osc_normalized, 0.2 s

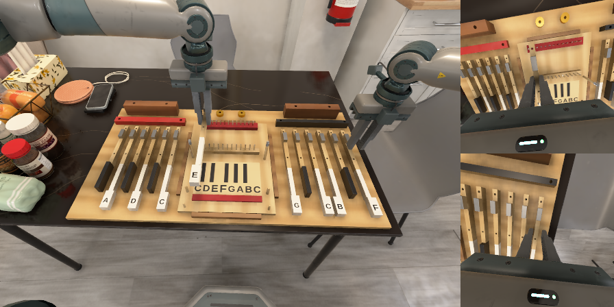R 580 -361 64, 0 0 -100, 1 -100 0, 23. L 596 92 136, -1 1 -100, 1 -100 -1, 11. Base. Head 2 51. Camera 132 1 565, 62 2 -78, 4 -100 0

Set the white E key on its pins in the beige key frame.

[0.000, -0.002, -0.001, 0.000, 0.000, 0.000, 0.65, 0.006, -0.102, -0.135, 0.000, 0.000, 0.000, 1.00, 0.000, 0.000, 0.000, 0.000, 0.000]
